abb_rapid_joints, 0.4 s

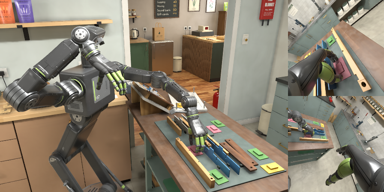R joints 140 69 -87 114 -79 102 -133, 360 -300 396, 0 1 -100, 100 0 0, 96, tips 15 -12 123, 21 106 124, 4 106 125, -13 107 122, -28 104 102. L joints 85 6 -97 47 96 -44 -9, 648 -31 37, 0 0 -100, -67 74 0, 52, tips 15 -13 124, 24 -80 126, 6 -80 126, -10 -40 66, -22 -39 59. Torso joints 453. Base. Camera 824 -1006 687, -39 85 -36, 91 41 -3
T_ROB_R: MoveAbsJ [140.4,68.9,-86.9,114.3,-78.8,101.9,-133.1], vmax, fine, tool0;
T_ROB_R: g_MoveTo 96.0;
T_ROB_R: Set_thumb [15.0,-12.0,123.1];
T_ROB_R: Set_index [21.1,105.6,124.2];
T_ROB_R: Set_middle [3.9,106.3,125.3];
T_ROB_R: Set_ring [-12.5,106.7,121.6];
T_ROB_R: Set_little [-28.2,104.4,102.2];
T_ROB_L: MoveAbsJ [84.6,6.3,-96.8,47.5,96.5,-44.1,-9.0], vmax, fine, tool0;
T_ROB_L: g_MoveTo 51.6;
T_ROB_L: Set_thumb [14.8,-13.4,124.3];
T_ROB_L: Set_index [23.5,-80.0,125.5];
T_ROB_L: Set_middle [6.4,-80.0,125.5];
T_ROB_L: Set_ring [-9.9,-39.7,65.5];
T_ROB_L: Set_little [-21.7,-38.8,59.1];
Set_torso [453.2];
Set_base [0.0,0.0,0.0];

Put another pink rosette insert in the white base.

T_ROB_L: MoveAbsJ [83.6,6.1,-96.8,47.0,96.0,-43.4,-9.3], vmax, fine, tool0;
T_ROB_L: g_MoveTo 52.1;
T_ROB_L: Set_thumb [14.7,-13.5,124.2];
T_ROB_L: Set_index [23.5,-80.2,125.5];
T_ROB_L: Set_middle [6.4,-80.8,125.7];
T_ROB_L: Set_ring [-10.0,-39.9,64.8];
T_ROB_L: Set_little [-21.5,-38.8,59.1];
Set_base [0.1,-0.1,0.0];
